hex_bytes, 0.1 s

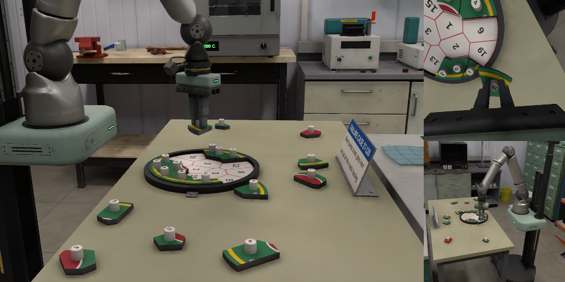R -37 272 1114, 1 100 0, -78 0 63, 16. Base. Camera 354, -1 28 96, 100 2 0

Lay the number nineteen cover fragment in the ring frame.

8237F57FA8018028F2FFF800800800
